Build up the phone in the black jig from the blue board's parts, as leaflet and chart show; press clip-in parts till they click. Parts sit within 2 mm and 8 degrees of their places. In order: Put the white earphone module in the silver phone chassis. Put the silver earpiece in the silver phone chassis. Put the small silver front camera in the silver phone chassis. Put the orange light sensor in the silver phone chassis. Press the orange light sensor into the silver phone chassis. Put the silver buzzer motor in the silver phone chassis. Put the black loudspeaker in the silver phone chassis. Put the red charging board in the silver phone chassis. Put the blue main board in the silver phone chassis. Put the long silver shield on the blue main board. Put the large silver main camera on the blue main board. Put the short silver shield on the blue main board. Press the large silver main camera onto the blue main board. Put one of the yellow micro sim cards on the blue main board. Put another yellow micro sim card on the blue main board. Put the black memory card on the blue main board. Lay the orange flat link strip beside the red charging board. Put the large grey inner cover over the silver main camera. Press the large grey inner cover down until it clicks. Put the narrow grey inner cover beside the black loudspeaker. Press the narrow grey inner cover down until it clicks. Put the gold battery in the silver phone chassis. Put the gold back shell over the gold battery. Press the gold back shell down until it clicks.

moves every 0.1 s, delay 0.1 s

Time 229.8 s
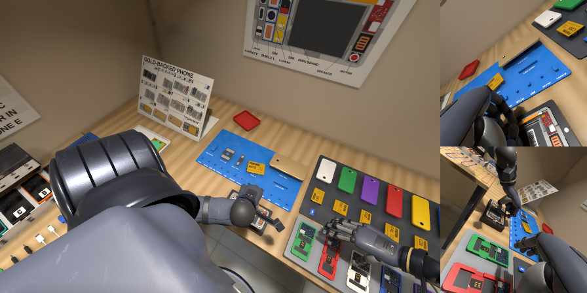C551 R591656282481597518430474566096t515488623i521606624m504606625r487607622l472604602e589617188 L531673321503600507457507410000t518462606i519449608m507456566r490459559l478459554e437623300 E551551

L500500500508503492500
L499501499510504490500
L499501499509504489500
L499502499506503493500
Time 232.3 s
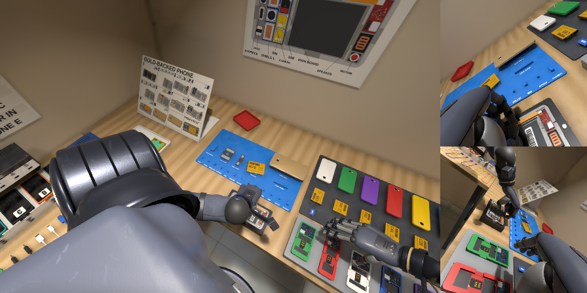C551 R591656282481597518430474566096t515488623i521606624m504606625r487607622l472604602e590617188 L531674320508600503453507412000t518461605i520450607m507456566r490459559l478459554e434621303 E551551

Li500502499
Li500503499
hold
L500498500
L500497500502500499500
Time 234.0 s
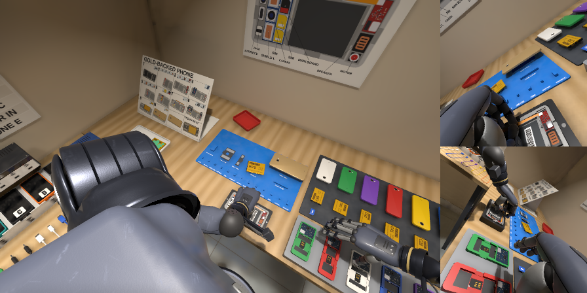C551 R591656282481597518430474566096t515488623i521606624m504606625r487607622l472604602e589617188 L531674321517597518455524414000t517461606i519450607m507456566r490459559l478459554e431621298 E551551

L500501500494500504500
L500501500491501506500
L500501501490501506500e507499514
L500500501492500505500
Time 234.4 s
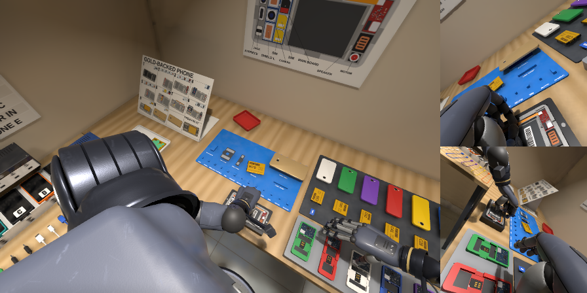C551 R591656282481597518430474566096t515488623i521606624m504606625r487607622l472604602e590617188 L531674320513599510454515412000t517461606i519450608m507456566r490459559l478459554e433621300 E551551

hold
hold
hold
hold
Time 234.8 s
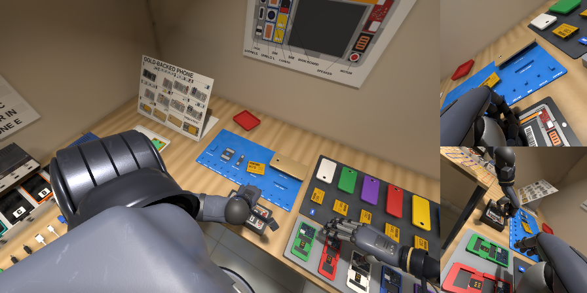C551 R591656282481597518430474566096t515488623i521606624m504606625r487607622l472604602e589617188 L531674320508600503454506412000t517461606i519450608m507456566r490459559l478459554e434621303 E551551

hold
hold
hold
hold
hold
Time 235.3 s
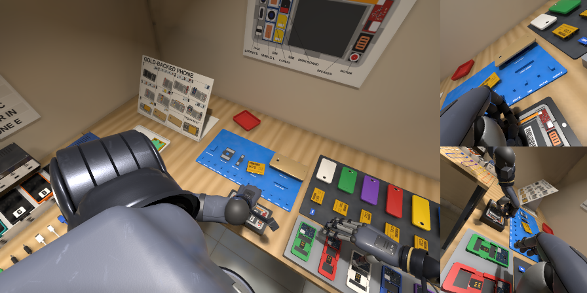C551 R591656282481597518430474566096t515488623i521606624m504606625r487607622l472604602e590617188 L531674320508600503454507412000t517461606i519450608m507456566r490459559l478459554e434621303 E551551

hold
hold
L500500499i501503498
Lt500499500i500501500
Lt500501500i500499500
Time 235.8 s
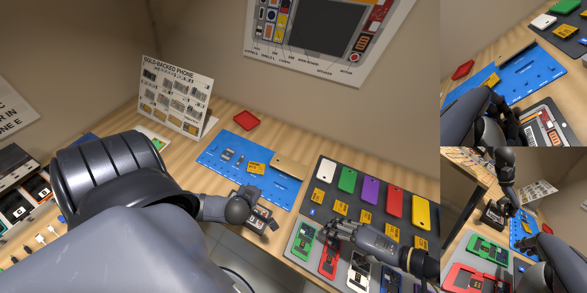C551 R591656282481597518430474566096t515488623i521606624m504606625r487607622l472604602e590617188 L531674320508600503454507412000t517461606i519450608m507456566r490459559l478459554e434621303 E551551

Lt500503500i499498500
L499499499t500504500i499496500
L499497500t500505500i499494501
L500493500t500506500i498488500m500501503r500501503l500501502
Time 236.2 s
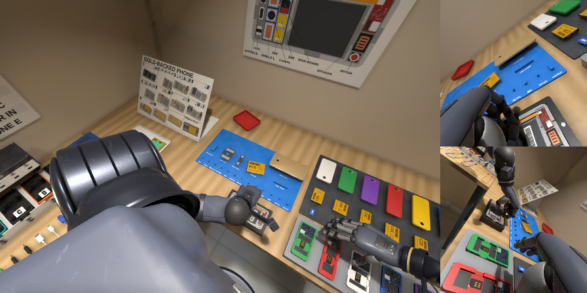C551 R591656282481597518430474566096t515488623i521606624m504606625r487607622l472604602e590617188 L531674320508600503454507412000t517464606i519448608m507456566r490459559l478459554e434621302 E551551

L500491500t501503500m500502504r500501505l500501504
Li499495499m500501504
Lm499500505l501501503
Li500501500r500500502l501501502
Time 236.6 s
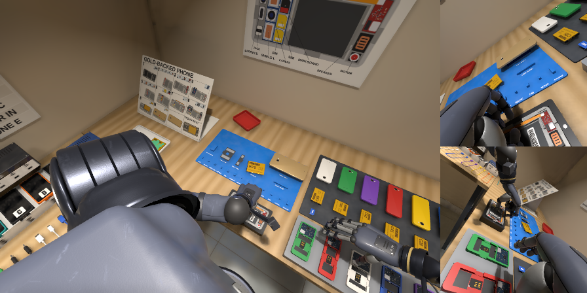C551 R591656282481597518430474566096t515488623i521606624m504606625r487607622l472604602e589617188 L530671320508600503454507412006t518468606i518437608m507457570r490460564l478460557e434621303 E551551

hold
L500498500m500499502
L500494500r500500501
L500488500
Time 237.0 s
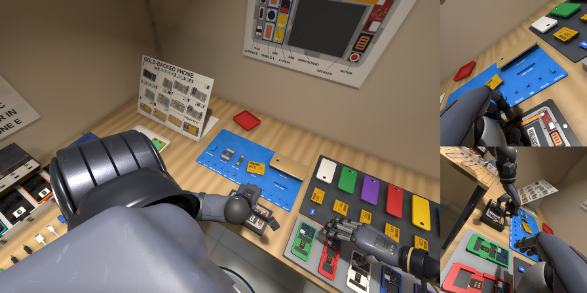C551 R591656282481597518430474566096t515488623i521606624m504606625r487607622l472604602e590617188 L530671320508600503454507412006t518468606i518437608m506457573r490460565l479461559e434621303 E551551

L500483500
L500480500
L500481500
L500484500e502498506
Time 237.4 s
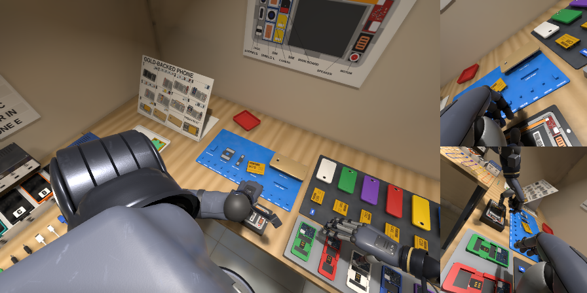C551 R591656282481597518430474566096t515488623i521606624m504606625r487607622l472604602e590617188 L530665320508600503454507412006t518468606i518437608m506456574r490460566l479461559e434620304 E551551

L500491500
L500497500
hold
hold
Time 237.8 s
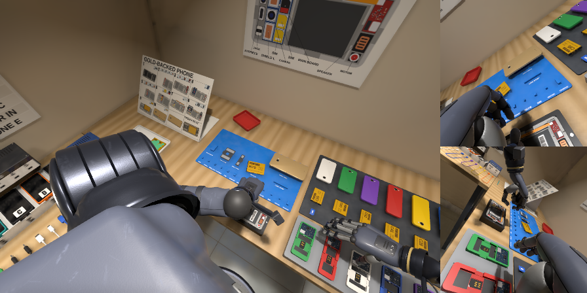C551 R591656282481597518430474566096t515488623i521606624m504606625r487607622l472604602e590617188 L530660320508600503454507412006t518468606i518437608m506456574r490460566l479461559e434620305 E551551

Lt503498501i500498501m500500501
Lt523487502i498481509m499498517r500501505l500500502
Lt541470495i501448507m498473544r499491535l500501513
Lt542455482i505435495m497421544r494449554l492478540
Lt522448470i509444481m499401514r493405531l483435537
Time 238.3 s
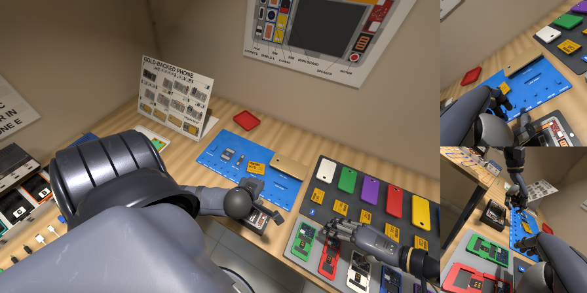C551 R591656282481597518430474566096t515488623i521606624m504606625r487607622l472604602e589617188 L530660320508600503454507412012t551450607i517401619m505444609r489459589l479463568e434620305 E551551

Lt497454470i509470482m500419481r494412500l479423513
Lt486471481l487440485
Lt492489493i501501502m501490490l497479488
Lt496505504i494523519m500519513r501506504l500494495
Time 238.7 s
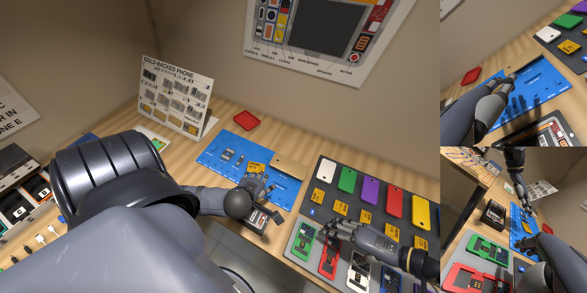C551 R591656282481597518430474566096t515488623i521606624m504606625r487607622l472604602e589617188 L531660320508600503454507412029t557397574i527358599m504348604r483363605l459383591e434620305 E551551

Lt496521511i490555529m499568521r502543516l503519512
Lt486536512i492579521m501599490r505585497l511559509
Lt474545503i497567507m503581455r506583460l517576480
Lt473539498i500537498m504539453r506550451l513555459
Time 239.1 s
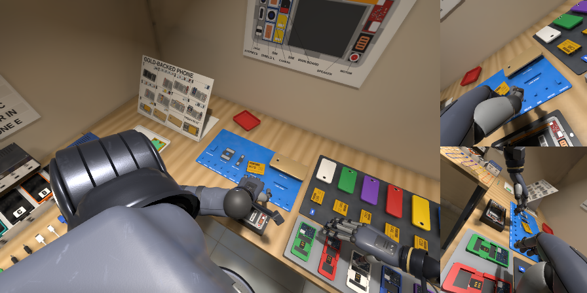C551 R591656282481597518430474566096t515488623i521606624m504606625r487607622l472604602e589617188 L530660320508600503454507412000t547423587i516425629m503437613r486431614l467424603e434620305 E551551

Lt480525494l509520466
Lt491509497i500506498m500501494l503502487
Lt497502498i501506498m500500498r500500494l501500495
L497502502503500499500t497502498l500499496
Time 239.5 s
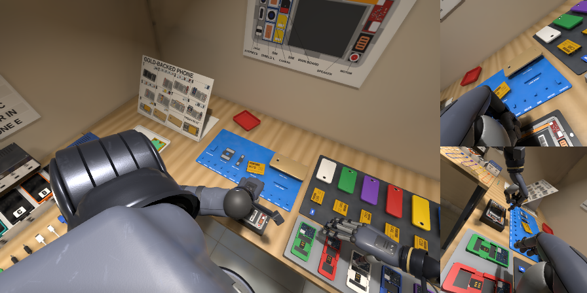C551 R591656282481597518430474566096t515488623i521606624m504606625r487607622l472604602e589617188 L530660320508600503454507412000t523454582i517450625m506457575r490461571l477462564e434620305 E551551

L490506505509499497500r500499496
L483510507512499496500
L479513509514500496500
L481515509514500496500
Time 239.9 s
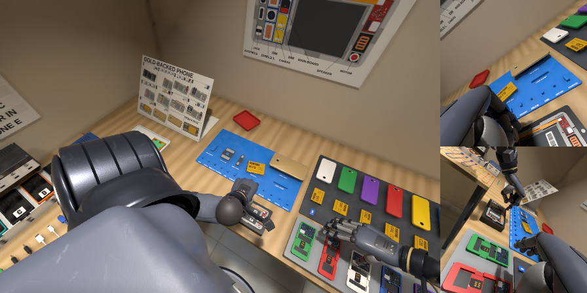C551 R591656282481597518430474566096t515488623i521606624m504606625r487607622l472604602e589617188 L526663323512598516455520413000t521456580i517452624m506456575r490460566l477461560e429618303 E551551

L487514505514499495500
L493511502511499496500
L498508499
L500505499
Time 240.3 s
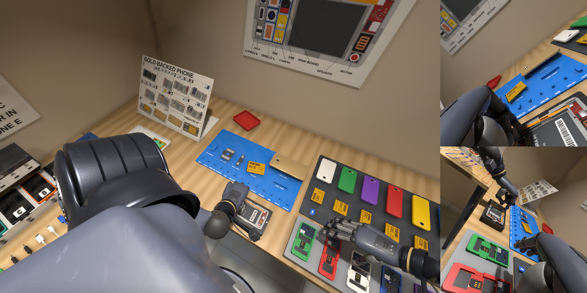C551 R591656282481597518430474566096t515488623i521606624m504606625r487607622l472604602e590617188 L521668325517593533457537418000t521456580i517452624m506456575r490460566l477461560e423616299 E551551

hold
L499500499
L499500498i500498501
L499500498i500500501
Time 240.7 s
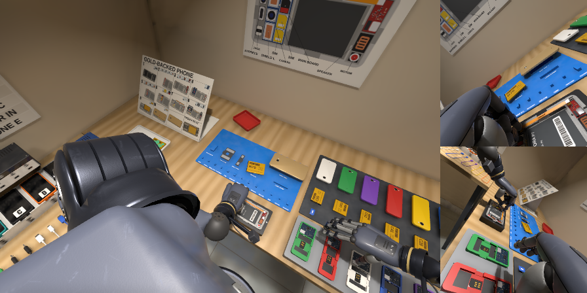C551 R591656282481597518430474566096t515488623i521606624m504606625r487607622l472604602e590617188 L521669325517593533457537418000t521456580i517452624m506456575r490460566l477461560e423616298 E551551

L499500498
hold
L500500499
L500500498
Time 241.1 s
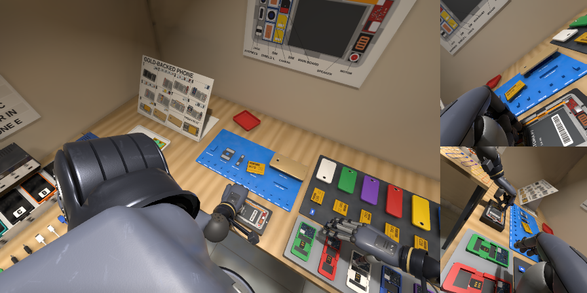C551 R591656282481597518430474566096t515488623i521606624m504606625r487607622l472604602e589617188 L521669324517593533457537418000t521456580i517452624m506456575r490460566l477461560e423616298 E551551

hold
L499500498
hold
L500498500
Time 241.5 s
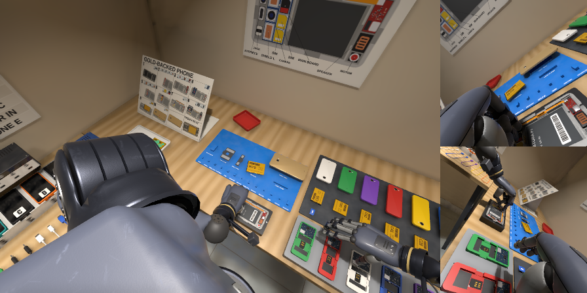C551 R591656282481597518430474566096t515488623i521606624m504606625r487607622l472604602e589617188 L520669323517593533457537418000t521456580i517452624m506456575r490460566l477461560e423616297 E551551

L500495500
L500490500e499497505
L500484500
L500485501
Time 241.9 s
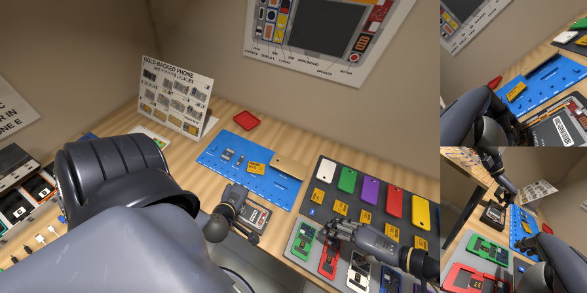C551 R591656282481597518430474566096t515488623i521606624m504606625r487607622l472604602e589617188 L520666323517593533457537418000t521456580i517452624m506456575r490460566l477461560e422616298 E551551

L500492500
hold
hold
hold
L507503497
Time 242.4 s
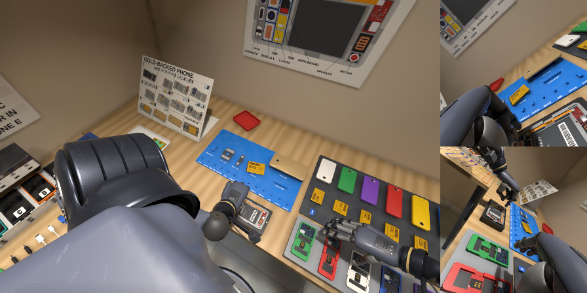C551 R591656282481597518430474566096t515488623i521606624m504606625r487607622l472604602e589617188 L520663323517593533457537418000t521456580i517452624m506456575r490460566l477461560e422615299 E551551

L513506494499500501500
L518508492
L519508492499501501500
L516506493
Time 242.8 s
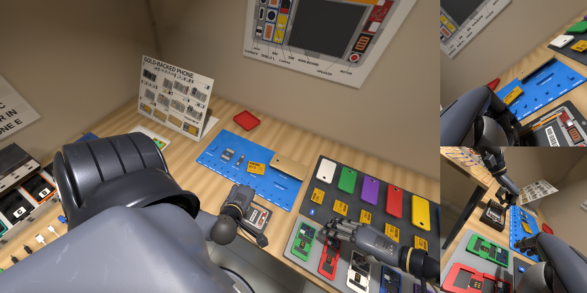C551 R591656282481597518430474566096t515488623i521606624m504606625r487607622l472604602e589617188 L526666321516593532457536417000t521456580i517452624m506456575r490460566l477461560e426619296 E551551

L512505495498500500500
L506506497
L502506499
L500505500
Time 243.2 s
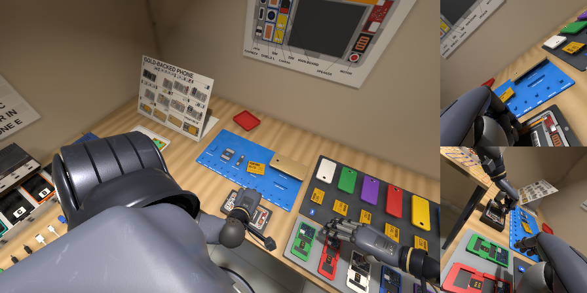C551 R591656282481597518430474566096t515488623i521606624m504606625r487607622l472604602e589617188 L530669319516594530456534417000t521456580i517452624m506456575r490460566l477461560e431622294 E551551

L500504500
Li499497501
L500502500
hold
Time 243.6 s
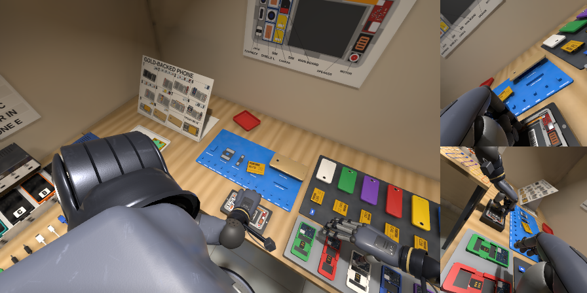C551 R591656282481597518430474566096t515488623i521606624m504606625r487607622l472604602e589617188 L531670319516594530456534417000t521456580i517451625m506456575r490460566l477461560e432622294 E551551

Li500498501
L500498500
L499495500i500501500e500499505
L499489500i501505498
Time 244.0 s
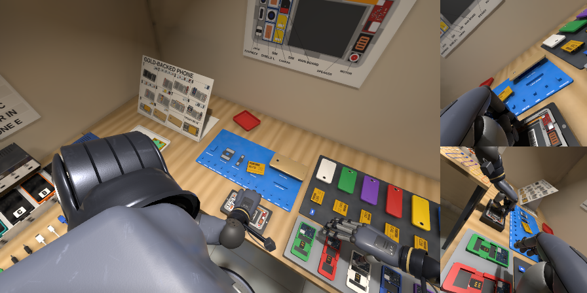C551 R591656282481597518430474566096t515488623i521606624m504606625r487607622l472604602e589617188 L530670319516594530456534417000t521456580i517448626m506456575r490460566l477461560e432622294 E551551

L500485500
L500489500i500502499
L500496500
hold
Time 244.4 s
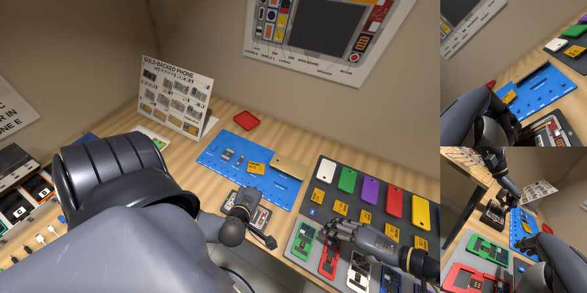C551 R591656282481597518430474566096t515488623i521606624m504606625r487607622l472604602e589617188 L530665319516594530456534417000t521456580i517452624m506456575r490460566l477461560e431622295 E551551

hold
L500496500
L500491500
L500489500
L500489500
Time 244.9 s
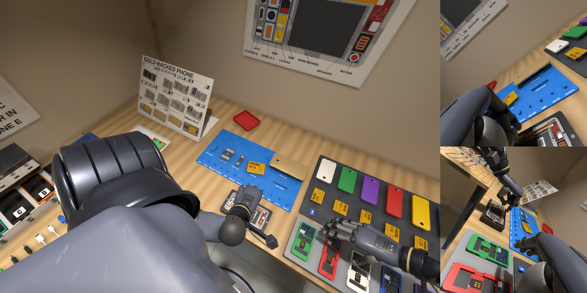C551 R591656282481597518430474566096t515488623i521606624m504606625r487607622l472604602e589617188 L530663319516594530456534417000t521456580i517452624m506456575r490460566l477461560e431622295 E551551

hold
L500498500
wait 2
Lt500500502i499497501
Lt499502518i498483504
Lt497519539i497463504
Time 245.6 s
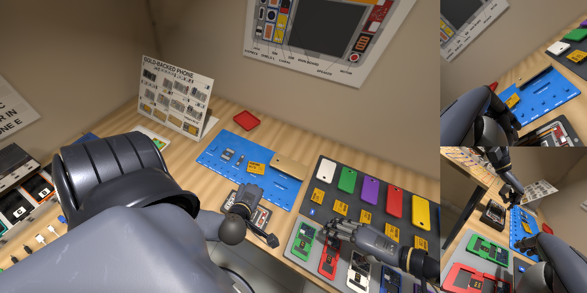C551 R591656282481597518430474566096t515488623i521606624m504606625r487607622l472604602e589617188 L530660319516594530456534417000t521456580i517451624m506456575r490460566l477461560e431622295 E551551

Lt496542540i499452499l501500500
Lt496552524i500460496
Lt498537506l501500500
Lt499518498
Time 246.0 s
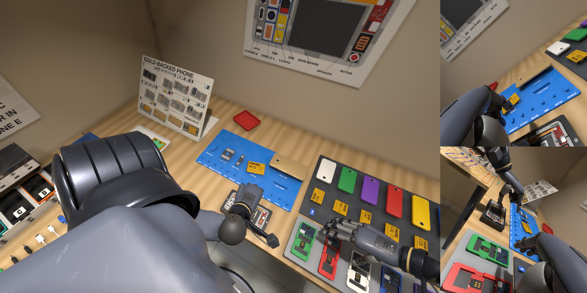C551 R591656282481597518430474566096t515488623i521606624m504606625r487607622l472604602e589617188 L531660319516594530456534417048t516493625i515404627m506456575r490460566l478461560e431622295 E551551

Lt499507498i500497499
hold
hold
hold
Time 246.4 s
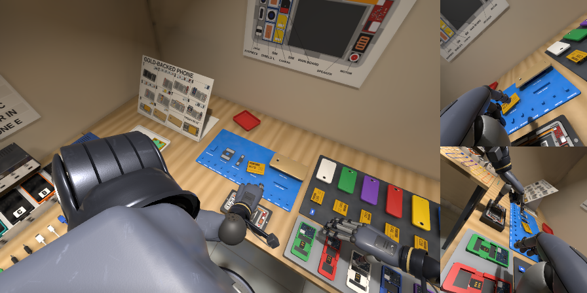C551 R591656282481597518430474566096t515488623i521606624m504606625r487607622l472604602e589617188 L531660319516594530456534417072t515512623i515394623m506456575r490460566l478461560e431622295 E551551

L499500504497507502500t500497501i500508502
L498500508493513504500t500488502i500517500
L497499512491516505500i500517497
L496499514492516505500t500488500i500513490
